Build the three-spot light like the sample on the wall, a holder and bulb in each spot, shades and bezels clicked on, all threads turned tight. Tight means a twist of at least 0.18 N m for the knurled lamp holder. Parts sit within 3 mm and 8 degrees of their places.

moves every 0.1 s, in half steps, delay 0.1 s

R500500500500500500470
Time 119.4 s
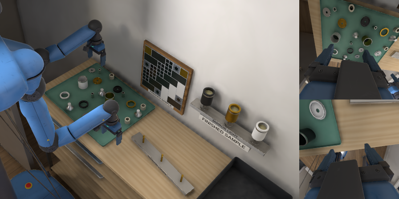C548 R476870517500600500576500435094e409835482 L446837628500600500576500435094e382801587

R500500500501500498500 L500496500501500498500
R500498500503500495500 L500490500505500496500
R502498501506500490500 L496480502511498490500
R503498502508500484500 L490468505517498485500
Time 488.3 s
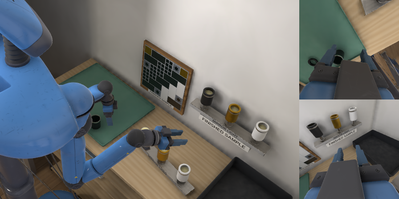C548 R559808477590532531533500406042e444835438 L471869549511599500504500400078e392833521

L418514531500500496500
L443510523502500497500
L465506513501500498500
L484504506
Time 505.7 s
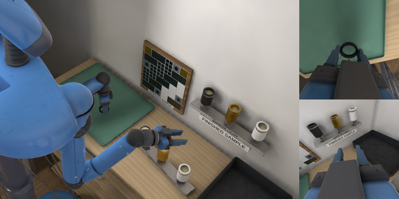C548 R559808477590532531533500406042e444835438 L464875569500600501530501405057e396831528

L587466439
L587468439
L586468441
L587466439
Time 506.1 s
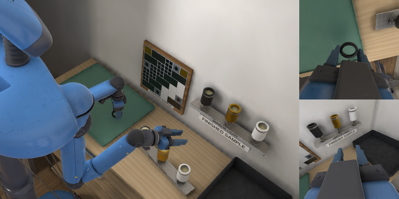C548 R559808477590532531533500406042e444835438 L483868555500600501530501405057e408827527

L587466439
L586466441
L587466439
L586468441
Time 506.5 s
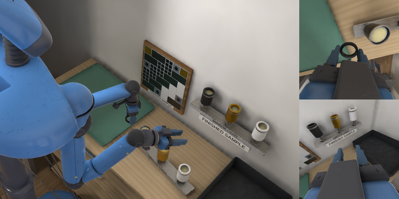C548 R559808477590532531533500406042e444835438 L502860542500600500530501405057e424819525

L578474445
L566482452
L545496467
L521508485
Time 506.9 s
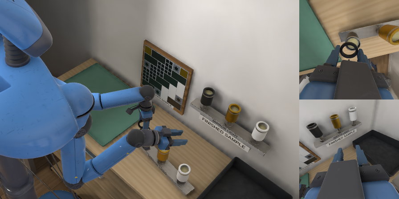C548 R559808477590532531533500406042e444835438 L518856530500600500530500405057e438807521

L508510495
hold
hold
hold
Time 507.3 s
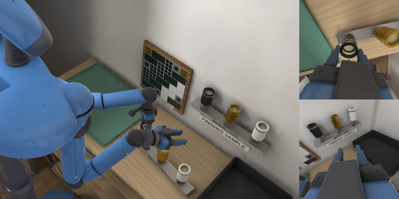C548 R559808478590532531533500406042e444835438 L520857529500600500530500405057e441804520

L498504499
L498510499
L497512501
L499512502
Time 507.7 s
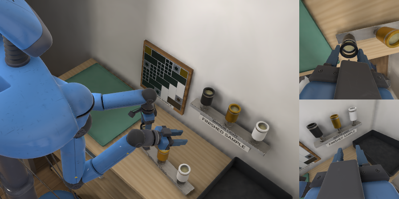C548 R559808477590532531533500406042e444835438 L520859529500600500530500405057e440805520

L499512502
L500510500
L500508500
L498506499
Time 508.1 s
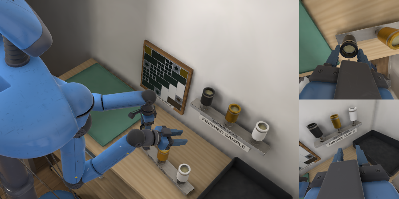C548 R559808477590532531533500406042e444835438 L520861529500600500530500405057e440805520

L498508499
L500508500
hold
hold
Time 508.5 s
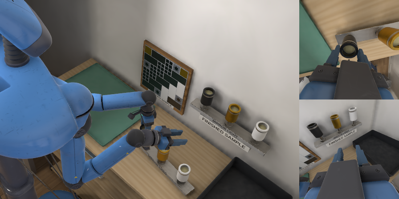C548 R559808477590532531533500406042e444835438 L520862529500600501530500405057e440805520

hold
hold
L501504498
hold
hold
L502504497
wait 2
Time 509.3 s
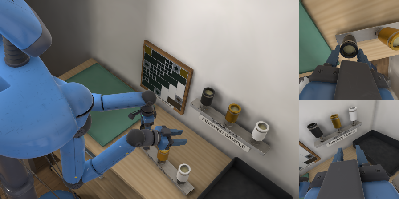C548 R559808478590532531533500406042e444835438 L520862529500600501530501405057e440805520

hold
hold
hold
hold
hold
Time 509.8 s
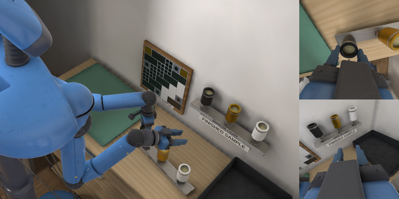C548 R559808478590532531533500406042e444835438 L520863529500600500530500405057e440805520

L501500498
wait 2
L501506498
L501516498
L501524498
L500530500
L500532500
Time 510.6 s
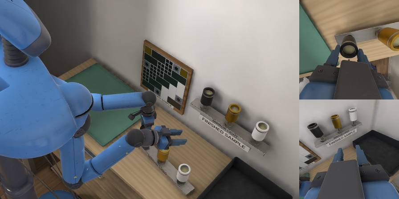C548 R558808477590531531533500406042e444835438 L520863529501600501530500405057e441804520

hold
hold
L498522499
L498514499
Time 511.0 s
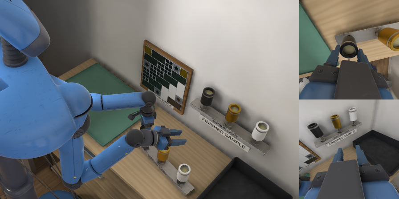C548 R558808477590531531533500406042e444835438 L520863529501600501530500405057e441804520

L499504497
L499496497
hold
L501496498
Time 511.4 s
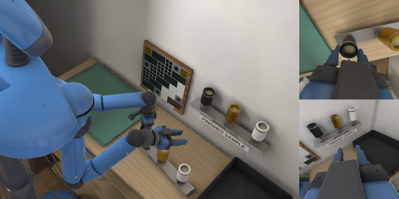C548 R559808478590532531533500406042e445835438 L520863529500600500530500405057e440805520

hold
hold
L501506498
L501514498
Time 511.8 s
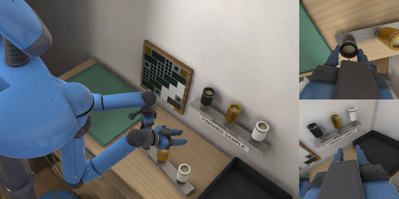C548 R559808477590532531533500406042e445835438 L520862529500600500530500405057e440805520

L501518498
L500526500
L500534500
L500538500
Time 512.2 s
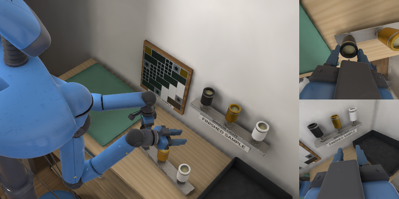C548 R558808477590531531533500406042e444835438 L520863529501600501530500405057e441804520

L498540499
hold
hold
hold
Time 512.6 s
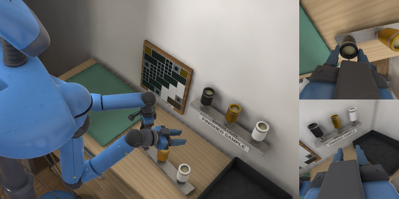C548 R558808477590531531533500406042e444835438 L520864529501600501530500404057e441804520

L498524499
L498516499
L498508499
L498502499499500502510
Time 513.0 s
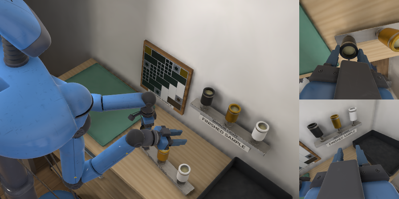C548 R559808477590532531533500406042e444835438 L520864529501600501530500405057e441805520

L499500497499500502508
hold
hold
hold
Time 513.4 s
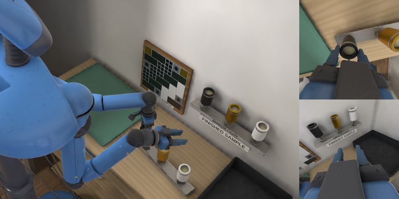C548 R559808478590532531533500406042e445835438 L520864529500600500530500405065e440805520

hold
L499500502
L499498502
L497494501500500500479
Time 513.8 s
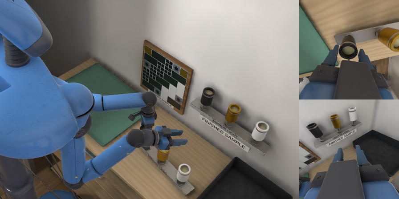C548 R559808477590532531533500406042e445835438 L520864529500600500530500405065e441805520

hold
hold
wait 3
L500498500
L500496500
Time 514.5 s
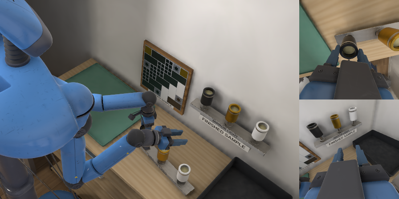C548 R559808478590532531533500406042e444835438 L520863529500600500530500405057e440805520

hold
hold
L500498500
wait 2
L500502500
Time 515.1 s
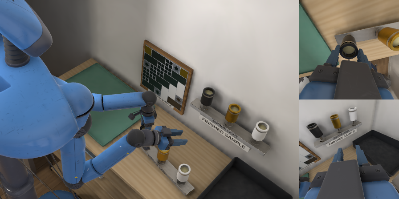C548 R559808477590532531533500406042e444835438 L520863529500600500530500405057e440805520

L500504500500500500514
hold
hold
L498500499
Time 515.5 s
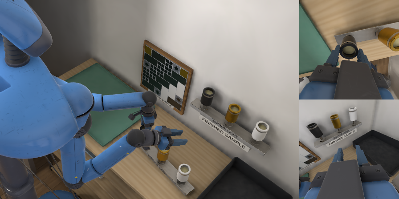C548 R559808477590532531533500406042e444835438 L520863529500600500530500405064e441805520

hold
hold
hold
L500494500
L500488500
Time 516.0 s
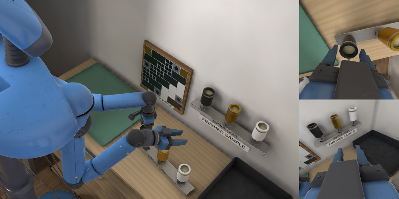C548 R559808477590532531533500406042e444835438 L520863529500600500530500405071e440805520

L500486500
L500488500
L498492499
hold
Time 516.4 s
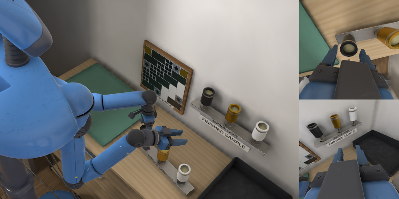C548 R559808477590532531533500406042e444835438 L520861529500600500530500405071e440805520

hold
L500500500500500500473
hold
hold
hold
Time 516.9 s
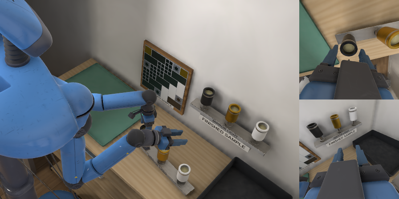C548 R559808477590532531533500406042e444835438 L520860529500600500530500405061e440805520

hold
hold
L500500500
L500508500
L500516500
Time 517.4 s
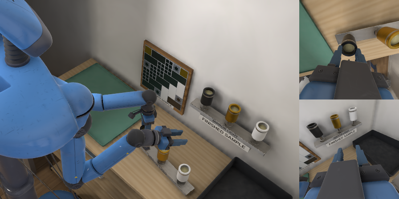C548 R559808477590532531533500406042e444835438 L520860529500600500530500405044e440805520

L497522501
L497528501
L497536501
L497544501
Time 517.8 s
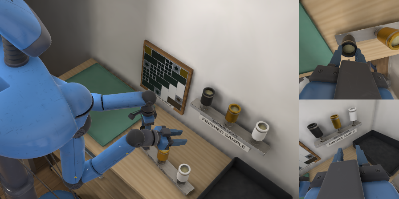C548 R559808477590531531533500406042e444835438 L520862529501600500530500405044e441804520

L497546501
hold
hold
L497536501
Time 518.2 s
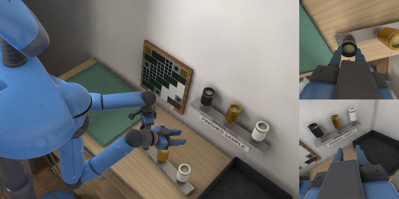C548 R558808477590531531533500406042e444835438 L520862529501600501530500405044e441803520

L497526501
L497512501
L498498499
L500490500
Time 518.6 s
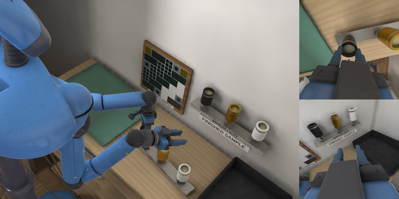C548 R559808477590532531533500406042e444835438 L520862529500600500530500405044e441804520

L498482499500500500527
hold
L498494499
hold
